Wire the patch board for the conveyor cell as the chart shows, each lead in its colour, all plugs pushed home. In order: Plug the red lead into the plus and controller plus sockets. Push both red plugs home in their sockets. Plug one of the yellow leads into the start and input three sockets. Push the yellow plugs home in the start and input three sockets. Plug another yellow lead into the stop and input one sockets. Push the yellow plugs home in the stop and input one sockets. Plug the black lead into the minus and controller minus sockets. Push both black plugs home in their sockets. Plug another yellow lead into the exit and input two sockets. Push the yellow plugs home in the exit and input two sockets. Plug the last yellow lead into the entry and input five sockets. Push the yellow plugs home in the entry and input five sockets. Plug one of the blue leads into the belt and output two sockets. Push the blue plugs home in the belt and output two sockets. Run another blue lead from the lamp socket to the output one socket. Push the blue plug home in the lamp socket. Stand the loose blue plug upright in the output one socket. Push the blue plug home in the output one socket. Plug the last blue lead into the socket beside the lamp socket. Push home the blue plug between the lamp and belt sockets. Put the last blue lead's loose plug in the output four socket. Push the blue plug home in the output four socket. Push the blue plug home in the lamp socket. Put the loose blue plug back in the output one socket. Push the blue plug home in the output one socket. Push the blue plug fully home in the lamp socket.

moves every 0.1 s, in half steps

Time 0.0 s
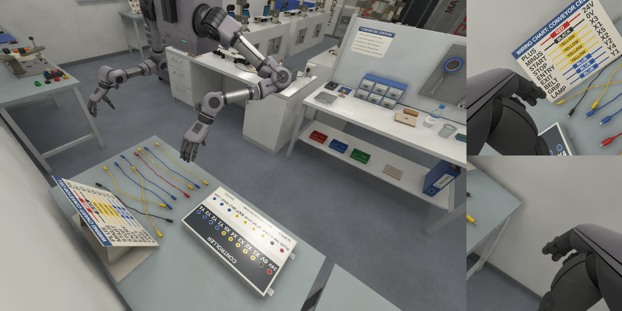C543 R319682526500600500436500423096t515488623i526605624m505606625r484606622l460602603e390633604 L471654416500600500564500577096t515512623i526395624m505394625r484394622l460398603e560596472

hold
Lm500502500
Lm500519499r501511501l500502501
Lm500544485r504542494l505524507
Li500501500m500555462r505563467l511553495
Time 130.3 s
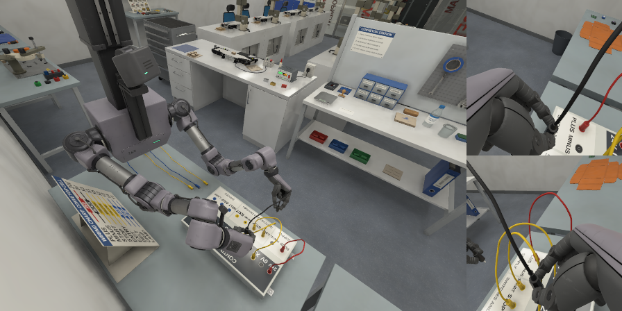C543 R526678337524571566585518450001t514536624i522559626m505544567r488541559l472539554e437672367 L565693373484571432402480503000t512465624i521444625m505456563r488457556l472460552e495705444

L503540440501462502500t504484495i499515494
L495540438503462501500m500499499l500500499
L488540436502464499500
L482546433502470499500t505485495r500500499
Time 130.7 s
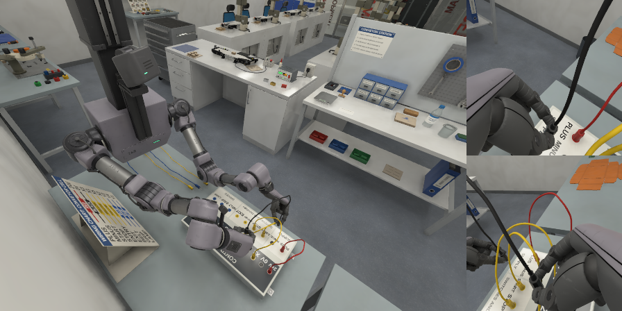C543 R526678337524571566585518450001t514536624i521559626m505544567r488541559l472539554e437672367 L564701360500572430404480479000t511464624i521444626m505455563r488457556l472460551e484704431

L478552435502478499500
L480550448500486500500
L481546465t505490497i499511496
L489538483t505492497i499510496
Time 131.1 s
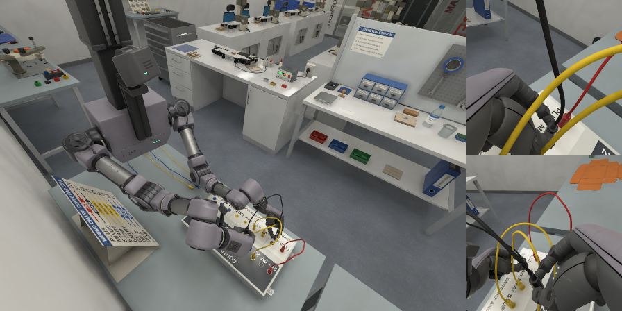C543 R526678337524571566585518450001t514536624i521559626m505544567r488541559l472539554e437672367 L560711351506572431407480471001t512465624i521443626m505455562r488457555l472460551e476703425

L494528494t504493498i499508497r500500501
L500516500m500501501l500500501
hold
Lr500500501
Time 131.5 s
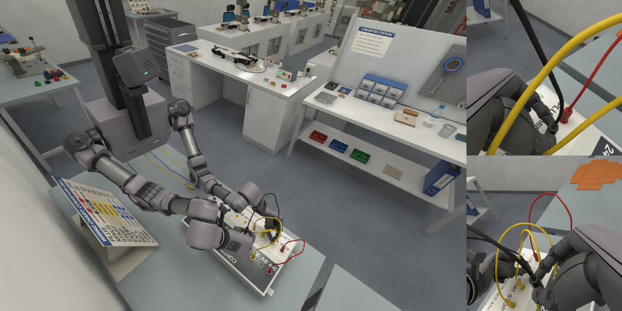C543 R526678337524571566585518450001t514536624i522559626m505544567r488541559l472539554e437672367 L560714351506572431407480471001t513466624i521444626m505456563r488457556l472460552e475704425

hold
hold
hold
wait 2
L498502501
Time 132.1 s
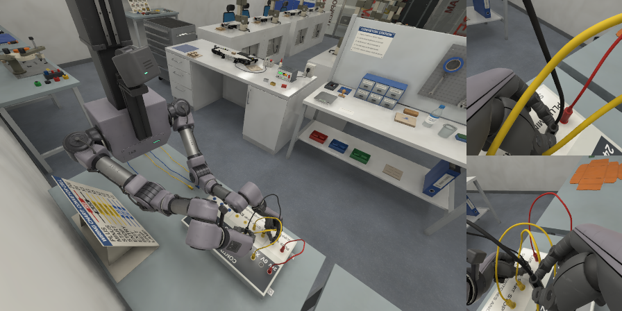C543 R526678337524571566585518450001t514536624i521559626m505544567r488541559l472539554e437672367 L560714351506572431407480471001t513466624i521444626m505456563r488457557l472460552e475704425

L498504501
L498506501
L500506500
L500506500
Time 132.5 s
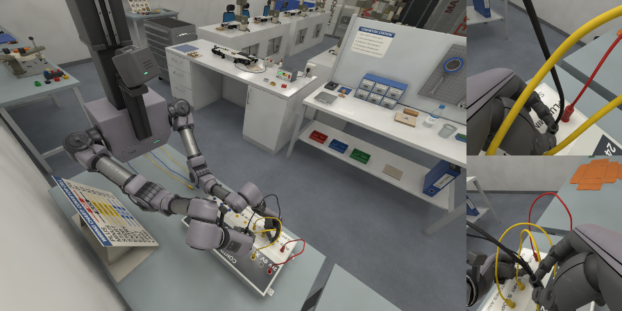C543 R526678337524571566585518450001t514536624i521559626m505544567r488541559l472539554e437672367 L560715351506572431407480471001t513466624i521444626m505456563r488457557l472460552e474705426

L500508500
hold
hold
hold
L500504500t502490498i499510497
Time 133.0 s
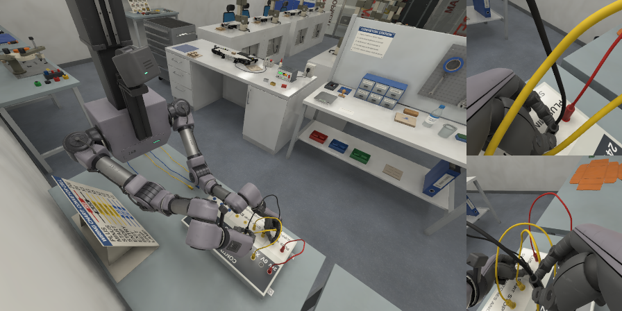C543 R526678337524571566585518450001t514536624i522559626m505544567r488541559l472539554e437672367 L560716351506572431407480471001t513466624i521444626m505456563r488457557l472460552e474705426

L498508501t503490497r500500499
L498510501t503489497i499511496
L498510501t503486496i499513495l500500499
L497512499t503484495i499515494m500499499
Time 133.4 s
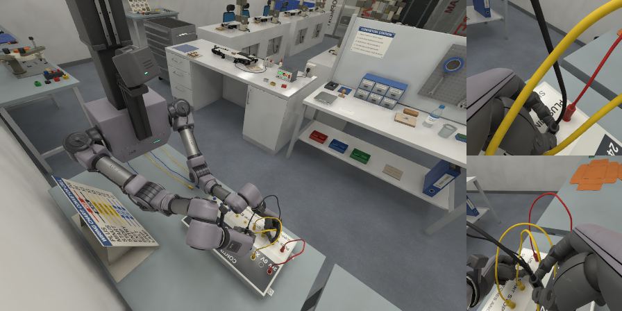C543 R526678337524571566585518450001t514536624i521559626m505544567r488541559l472539554e437672367 L560717351506572431407480471001t513466624i521444626m505456563r488457556l472460552e474706426

L497512499t503482494i499517493
L496512501t503480493i498518492
Lt504478492i498520490
L498508501
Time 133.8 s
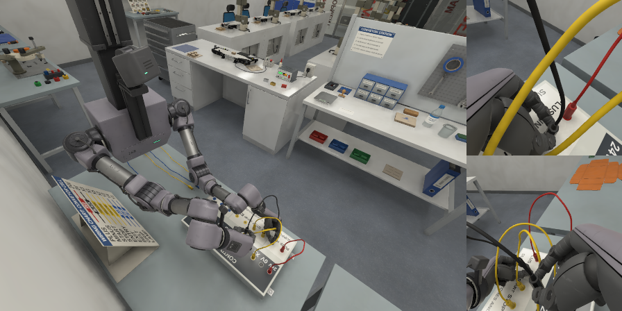C543 R526678337524571566585518450001t514536624i521559626m505544567r488541559l472539554e437672367 L560717351506572431407480471001t512465624i521445626m505455562r488457556l472460551e474706427

hold
L500506500i498519491
L499502498
hold
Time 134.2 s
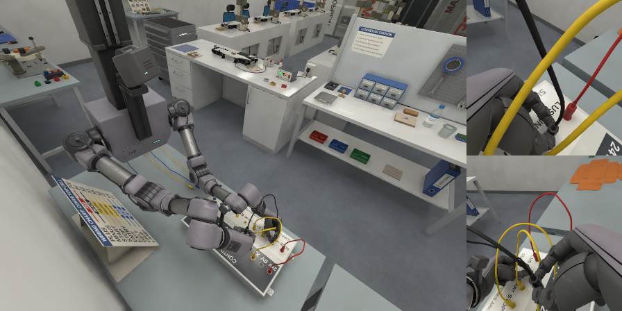C543 R526678337524571566585518450001t514536624i522559626m505544567r488541559l472539554e437672367 L560717351506572431407480471001t512466624i521445625m505455562r488457556l472460551e474706426

hold
L500502500
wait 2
Lt505485495i499513494m500501503r500501502l500501502
Lt504496498i500501498m500501506r500502506l500501504
